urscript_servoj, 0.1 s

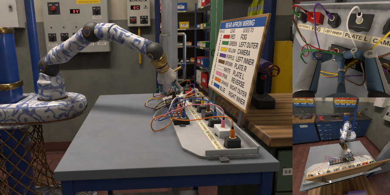R joints 28 54 0 58 38 64 65, 691 -184 926, 39 42 -82, -22 -82 -52, 3, tips 0 -3 132, 12 7 132, -11 6 131. Torso joints 493. Base. Camera 511 -1460 1203, 3 97 -22, 100 -4 -3
servoj([0.4971, 0.9431, 0.0028, 1.0187, 0.6617, 1.1107, 1.1352])
rq_move(249)
set_thumb([0.000, -0.003, 0.132])
set_index([0.012, 0.007, 0.132])
set_middle([-0.011, 0.006, 0.131])
set_torso([0.493])
set_base([0.000, 0.000, 0.0000])

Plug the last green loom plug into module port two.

servoj([0.4977, 0.9462, 0.0052, 1.0189, 0.6639, 1.1090, 1.1322])
rq_move(255)
set_thumb([0.000, 0.000, 0.130])
set_index([0.008, 0.005, 0.130])
set_middle([-0.008, 0.004, 0.130])
set_base([0.000, 0.000, 0.0001])
